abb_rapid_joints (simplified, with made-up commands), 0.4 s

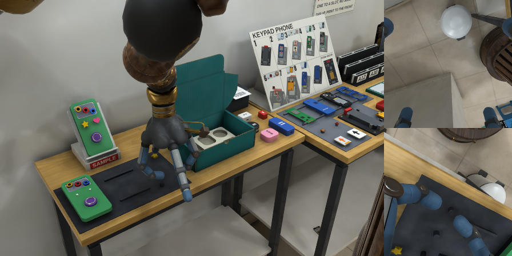R joints -58 58 129 94 128 69 72, 474 -195 889, -13 10 -99, 63 78 0, 32, tips 0 -26 162, 145 0 159, 0 26 163, -146 0 158. L joints 43 53 -80 85 52 -95 127, 730 242 1122, 0 0 -100, 0 -100 0, 195, tips 0 110 179, 110 0 179, 0 -110 179, -110 0 179. Torso joints 684. Camera 3 489 1552, 43 -73 -52, -86 -50 0
T_ROB_R: MoveAbsJ [-58.3,57.6,129.3,93.5,127.8,68.8,71.8], v10, fine, tool0;
T_ROB_R: g_MoveTo 32.1;
T_ROB_R: Set_thumb [0.0,-25.8,162.5];
T_ROB_R: Set_index [145.0,0.0,158.6];
T_ROB_R: Set_middle [-0.2,25.8,162.8];
T_ROB_R: Set_ring [-145.8,0.2,157.7];
T_ROB_L: MoveAbsJ [43.1,53.3,-80.0,84.6,52.2,-94.6,126.5], v10, fine, tool0;
T_ROB_L: g_MoveTo 195.4;
T_ROB_L: Set_thumb [0.0,109.7,178.8];
T_ROB_L: Set_index [109.8,0.0,178.8];
T_ROB_L: Set_middle [0.0,-109.8,178.8];
T_ROB_L: Set_ring [-109.8,0.0,178.8];
Set_torso [684.0];

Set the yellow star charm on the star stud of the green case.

T_ROB_R: MoveAbsJ [-57.7,56.8,129.6,91.1,128.0,67.2,72.7], v40, fine, tool0;
T_ROB_R: g_MoveTo 32.0;
T_ROB_R: Set_thumb [0.0,-26.6,161.8];
T_ROB_R: Set_index [146.5,0.0,157.7];
T_ROB_R: Set_middle [-0.2,26.3,162.6];
T_ROB_R: Set_ring [-146.7,0.2,157.4];
